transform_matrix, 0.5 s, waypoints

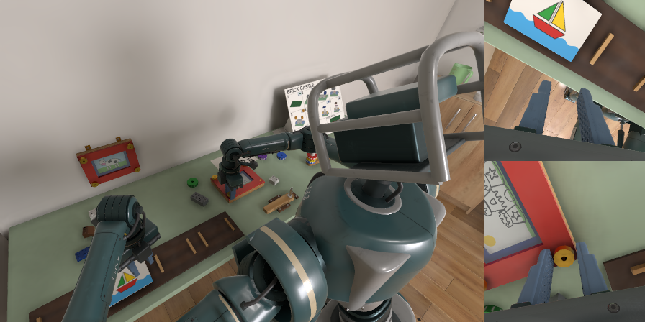R 451 38 41, 0 0 -100, -99 15 0, 27. L 298 404 132, -1 0 -100, 31 -95 -1, 31. Base. Camera -73 397 726, 61 -47 -64, -58 -81 5
right matrix: -0.147 -0.989 0.004 0.451 -0.989 0.147 -0.003 0.038 0.003 -0.004 -1.000 0.041; gripper: 0.027
left matrix: 0.951 0.308 -0.014 0.298 0.308 -0.951 0.003 0.404 -0.013 -0.007 -1.000 0.132; gripper: 0.031
base: 0.000 0.000 0.000

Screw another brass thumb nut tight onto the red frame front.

right matrix: 0.869 -0.495 0.009 0.451 -0.495 -0.869 -0.003 0.038 0.009 -0.002 -1.000 0.041
